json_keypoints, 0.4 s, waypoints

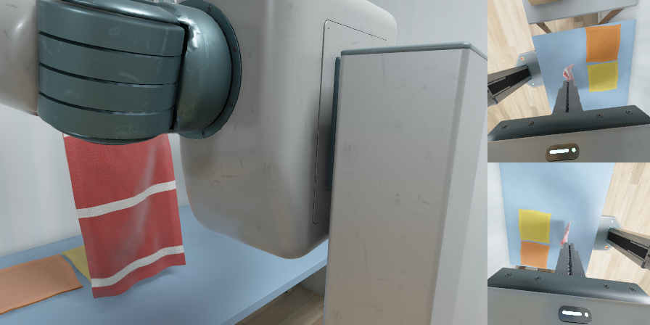R 543 -178 499, 0 0 -100, -100 10 0, 3. L 566 45 498, 0 0 -100, 100 -9 0, 2. Base. Camera -199 397 563, 62 -75 -22, -77 -64 1
{"right": {"points": [543.2, -178.0, 619.2, 554.8, -179.2, 499.2, 531.8, -176.9, 499.2]}, "left": {"points": [565.9, 44.7, 618.1, 577.2, 43.7, 498.1, 554.8, 45.8, 498.1]}, "base": [0.0, 0.0, 0.000]}

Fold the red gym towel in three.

{"right": {"points": [543.4, -177.9, 624.4, 555.7, -179.2, 504.4, 531.4, -176.8, 504.4]}, "left": {"points": [566.7, 44.9, 623.2, 576.7, 44.2, 503.2, 556.8, 46.2, 503.2]}}
